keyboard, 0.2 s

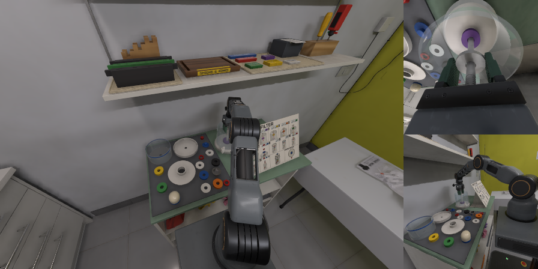R 183 580 685, 0 100 0, 95 1 33, 54. Base. Camera 744, 0 68 73, 100 0 0

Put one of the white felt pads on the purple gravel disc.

> z11
